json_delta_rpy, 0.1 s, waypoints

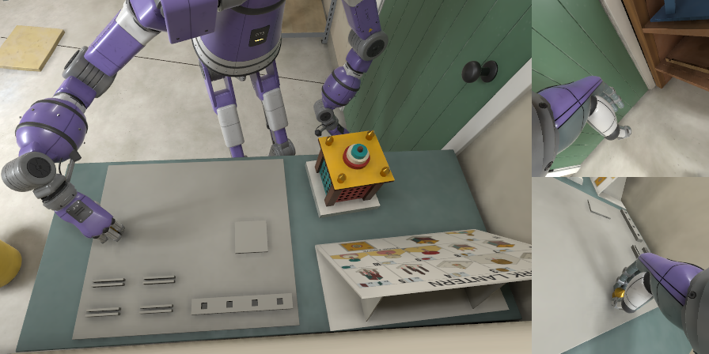R 314 -521 842, 0 0 -100, 88 47 0, 15, tips 15 30 124, 24 59 125, 6 61 125, -10 40 64. L 168 302 471, -5 -6 -100, -64 -77 8, 40, tips 15 -19 124, 21 -74 125, 4 -74 125, -12 -75 122. Base. Camera 682 -299 1572, -41 22 -89, 43 90 2

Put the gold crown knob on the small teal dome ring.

{"right": {"position": {"x": -0.1, "y": 0.0, "z": 23.3}, "rotation": {"roll": -0.3, "pitch": -0.4, "yaw": 0.0}, "grip": 0.00, "thumb": {"thumb_x": 0.8, "thumb_y": 5.7, "thumb_z": -2.0}, "index": {"index_x": -1.0, "index_y": -4.1, "index_z": -1.0}, "middle": {"middle_x": 0.0, "middle_y": -3.5, "middle_z": -1.5}, "ring": {"ring_x": 0.0, "ring_y": 0.6, "ring_z": -5.4}}, "left": {"position": {"x": 0.4, "y": 0.1, "z": 0.7}, "rotation": {"roll": 0.0, "pitch": -0.1, "yaw": -0.5}, "thumb": {"thumb_x": 0.1, "thumb_y": 0.3, "thumb_z": 0.0}, "middle": {"middle_x": 0.0, "middle_y": -0.3, "middle_z": 0.2}, "ring": {"ring_x": 0.0, "ring_y": 0.1, "ring_z": 0.0}}, "base": {"forward": 0.2, "left": 0.2, "turn_left": 0.0}}
